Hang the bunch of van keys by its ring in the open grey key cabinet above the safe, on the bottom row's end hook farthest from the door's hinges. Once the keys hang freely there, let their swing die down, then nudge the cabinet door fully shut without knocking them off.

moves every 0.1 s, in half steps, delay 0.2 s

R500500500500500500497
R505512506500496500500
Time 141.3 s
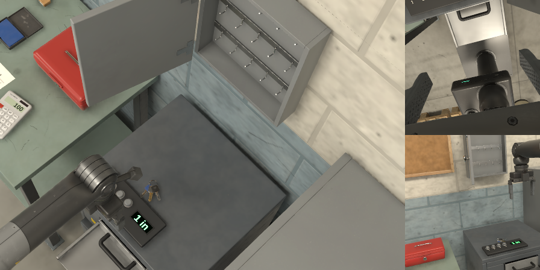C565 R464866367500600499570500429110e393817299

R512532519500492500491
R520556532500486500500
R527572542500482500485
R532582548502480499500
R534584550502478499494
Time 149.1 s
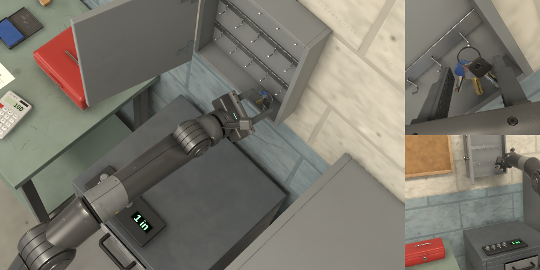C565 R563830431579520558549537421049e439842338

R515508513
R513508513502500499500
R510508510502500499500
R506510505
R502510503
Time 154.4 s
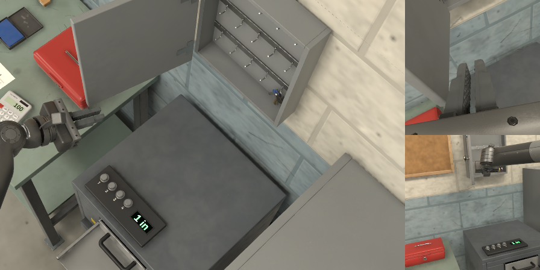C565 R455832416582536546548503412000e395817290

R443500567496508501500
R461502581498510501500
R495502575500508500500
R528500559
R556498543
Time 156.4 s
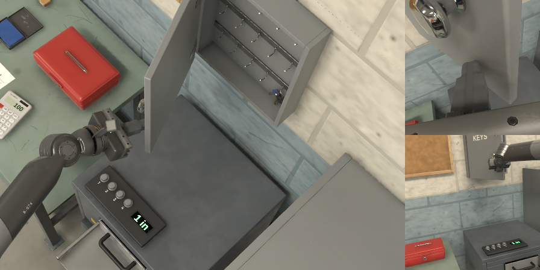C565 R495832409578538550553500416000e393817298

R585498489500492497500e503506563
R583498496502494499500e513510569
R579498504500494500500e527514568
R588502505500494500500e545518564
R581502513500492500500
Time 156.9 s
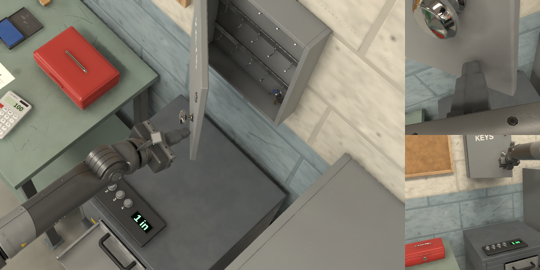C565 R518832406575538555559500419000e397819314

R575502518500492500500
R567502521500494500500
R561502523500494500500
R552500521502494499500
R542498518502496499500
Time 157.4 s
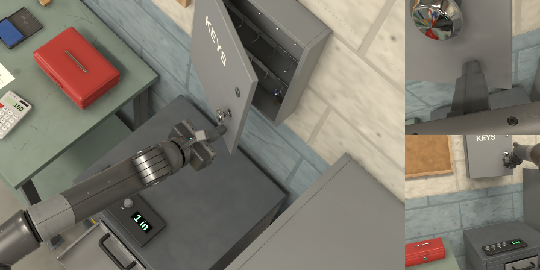C565 R539832410571538559564500423000e413826328

R532500518500496500500
R529500518
R531500517502498499500
R528500519502496499500
R526500518
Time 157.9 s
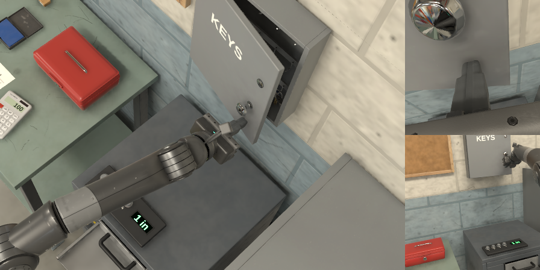C565 R550832416569537562567500425000e423832333

R522498516500498500500
R521500517500498500500
R519498515500498500500
R518500514500498500500
R514500512
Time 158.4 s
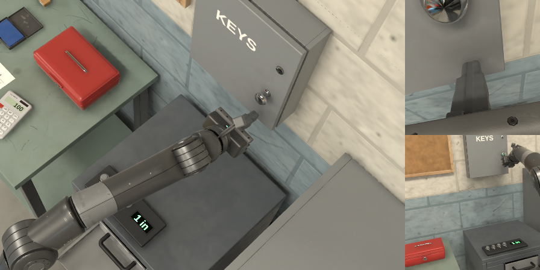C565 R556832420568538563568500427000e432838338

R510500510
R506500508
hold
R503498500
hold
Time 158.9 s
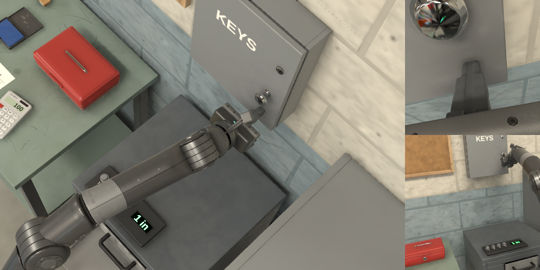C565 R558832423567538564569500428000e435840340

hold
R486498485500500500510
R468498469500500500527
R452496454
R444500444500500500540
R440498443500500500534
R444500447500500500532
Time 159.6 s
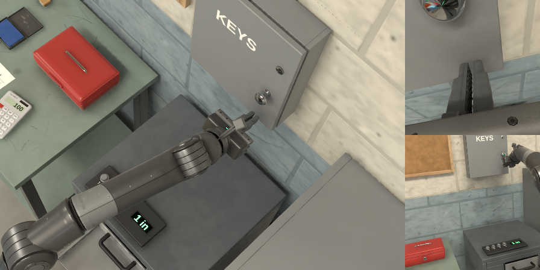C565 R551832415567537564569500428013e423830330

R457500457
R470498470
R485502487498500501500
hold
R500500500
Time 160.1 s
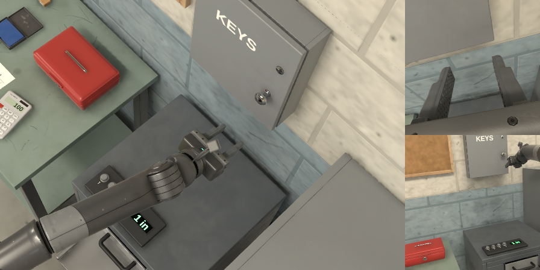C565 R539832404567537564569500428050e412823319

hold
hold
hold
hold
hold
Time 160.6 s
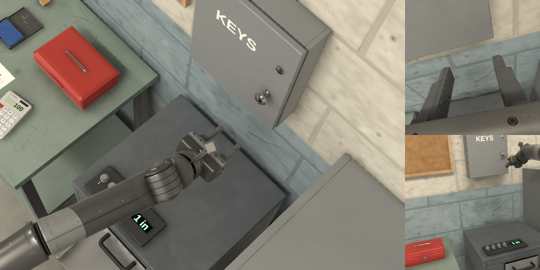C565 R539832404567537564569500428050e412823319

hold
hold
hold
hold
hold
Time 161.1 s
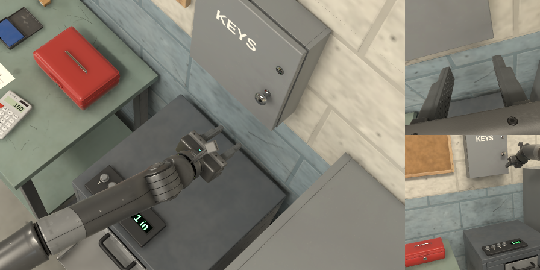C565 R539832404567537564569500428050e412823319

done
